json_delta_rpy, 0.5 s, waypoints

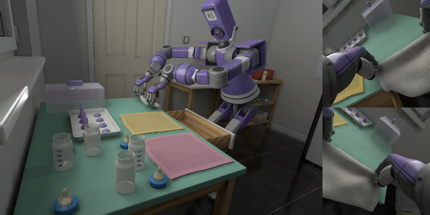R 595 -203 811, 0 0 -100, 100 1 0, 2, tips 15 42 123, 20 59 126, 3 58 126, -13 52 122. L 594 -12 810, 0 0 -100, -100 -2 0, 1, tips 16 -42 122, 22 -59 125, 4 -58 125, -12 -53 122. Base. Camera 1076 985 1142, -46 -84 -30, -89 46 7

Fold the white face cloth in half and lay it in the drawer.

{"right": {"position": {"x": 62.3, "y": -0.2, "z": -3.7}, "rotation": {"roll": -0.1, "pitch": 0.2, "yaw": -0.2}, "grip": 0.00, "thumb": {"thumb_x": 4.0, "thumb_y": 25.5, "thumb_z": -12.3}, "index": {"index_x": 0.2, "index_y": -17.4, "index_z": -7.0}, "middle": {"middle_x": 0.9, "middle_y": -10.1, "middle_z": -4.5}, "ring": {"ring_x": 0.0, "ring_y": -0.3, "ring_z": -0.1}}, "left": {"position": {"x": 61.9, "y": 0.1, "z": -3.3}, "rotation": {"roll": -0.4, "pitch": -0.1, "yaw": 0.0}, "grip": 0.00, "thumb": {"thumb_x": 2.3, "thumb_y": -22.4, "thumb_z": -11.3}, "index": {"index_x": -1.7, "index_y": 17.9, "index_z": -7.3}, "middle": {"middle_x": 0.4, "middle_y": 7.4, "middle_z": -3.3}, "ring": {"ring_x": 0.0, "ring_y": 0.1, "ring_z": 0.0}}, "base": {"forward": 0.2, "left": 0.1, "turn_left": 0.0}}
